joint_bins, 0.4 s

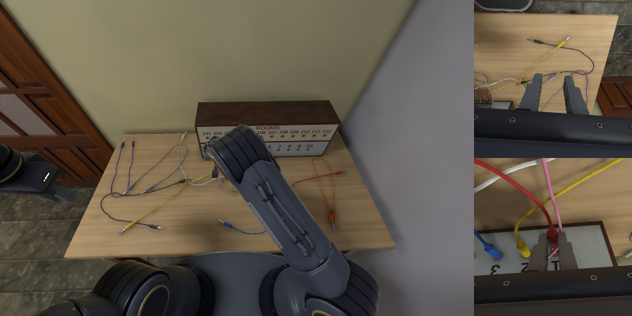R joints -48 75 -30 77 -12 19 46, 595 84 71, 50 2 -87, -4 100 0, 12. L joints -16 -28 -24 109 -30 88 -11, 239 393 382, 11 0 -99, 5 100 0, 28. Torso joints 586. Base. Head 0 52. Camera 47 2 773, 61 0 -79, 0 -100 0

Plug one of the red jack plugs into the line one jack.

129 129 128 126 128 129 128 0 128 128 128 128 128 128 128 66 128 128 128 128 128 128
